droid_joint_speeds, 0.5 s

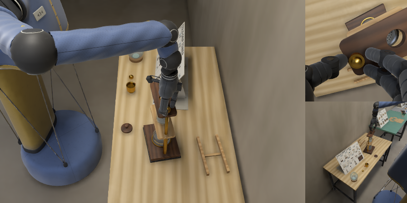R joints 121 41 -125 101 -72 20 63, 782 -304 363, -1 1 -100, 10 99 1, 27, tips 0 -26 176, 15 24 178, -15 24 178. Torso joints 732. Base. Camera 924 -1182 1421, -15 64 -75, 97 23 1

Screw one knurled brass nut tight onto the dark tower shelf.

[0.06, -0.04, -0.11, 0.00, 0.08, 0.03, -1.72, 0.82, 0.000, 0.000, 0.000, 0.000, 0.000, 0.000, 0.000, 0.000, 0.000, 0.000, 0.000, 0.000, 0.000]
